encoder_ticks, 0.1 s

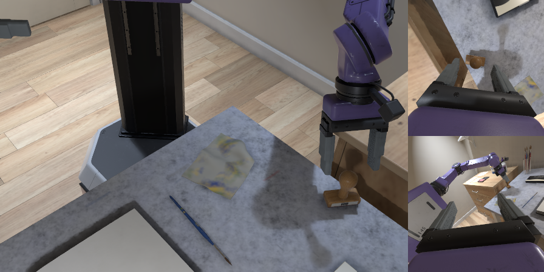R joints 143 44 24 109 62 -79 96, 445 -83 292, -18 98 -7, 96 16 -24, 94. L joints -59 110 -130 88 70 74 6, 577 476 93, 32 8 -94, 17 -99 -3, 73. Torso joints 643. Camera 1112 253 671, -71 -4 -70, -6 100 1
3679,2546,2322,3284,2752,1153,3141,94,1378,3302,564,3053,2844,2892,2115,73,643

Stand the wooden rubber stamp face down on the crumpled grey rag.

3680,2547,2321,3285,2752,1153,3141,94,1317,3326,570,3021,2865,2821,2139,69,643
